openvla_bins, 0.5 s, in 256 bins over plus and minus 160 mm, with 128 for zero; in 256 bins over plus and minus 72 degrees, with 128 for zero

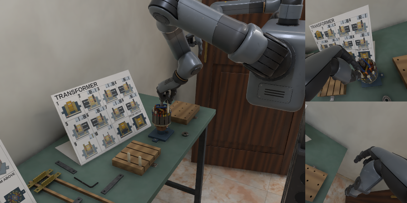R 211 -270 1496, 0 91 42, -81 -24 53, 50, tips 16 1 124, 28 91 126, 6 44 75, -13 40 66. L 67 -2 1221, 11 78 62, 98 2 -20, 0, tips 16 -39 123, 24 -53 125, 6 -45 64, -14 -43 56. Base. Camera 704, 0 -91 -42

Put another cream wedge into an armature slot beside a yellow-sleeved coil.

128 128 128 128 128 128 133 128 128 128 128 128 128 128 128 128 128 128 128 128 137 132 128 128 128 0 128 128 128 128 128 128 128 128 128 128 128 128 128 128 128
